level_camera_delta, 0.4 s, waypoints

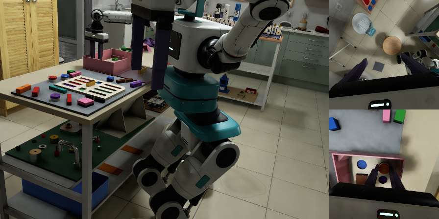R -348 452 1707, 0 100 0, -89 0 46, 38. L -22 184 638, 0 100 0, -38 0 92, 128. Base. Camera 508, 4 38 92, 99 -10 0

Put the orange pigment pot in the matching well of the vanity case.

R500508500500500500497 B500500500
